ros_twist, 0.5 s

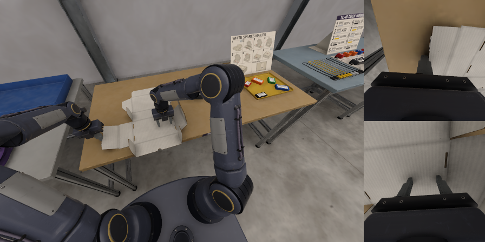R 490 -61 15, 0 0 -100, 0 -100 0, 62. L 489 288 24, 0 -10 -100, 1 -100 10, 0. Base. Head -18 52. Camera 42 -22 598, 59 -19 -79, -31 -95 0

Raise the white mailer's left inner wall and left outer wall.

right_twist: {linear: {x: 0.000, y: 0.001, z: 0.000}, angular: {x: 0.00, y: 0.00, z: 0.00}}
right_gripper: {position: 0.062}
left_twist: {linear: {x: 0.001, y: -0.093, z: 0.070}, angular: {x: -0.41, y: 0.00, z: 0.01}}
left_gripper: {position: 0.000}
cmd_vel: {linear: {x: 0.000, y: 0.000}, angular: {z: 0.000}}
head: {pan: 0.00, tilt: 0.00}
